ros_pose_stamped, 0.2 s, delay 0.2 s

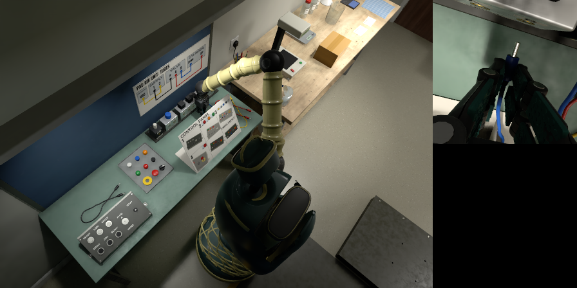R 646 -359 62, 0 0 -100, -6 -100 0, 13. Base. Camera -24 521 1603, 25 -42 -87, -78 -62 8
pose: {position: {x: 0.6459, y: -0.3593, z: 0.0617}, orientation: {x: -1.000, y: 0.030, z: -0.002, w: 0.000}}
gripper: {position: 0.0126}
base: {forward: 0.0000, left: 0.0000, turn_left: 0.000}

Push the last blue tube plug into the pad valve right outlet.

pose: {position: {x: 0.6535, y: -0.3600, z: 0.0631}, orientation: {x: -1.000, y: 0.030, z: 0.002, w: 0.003}}
gripper: {position: 0.0000}
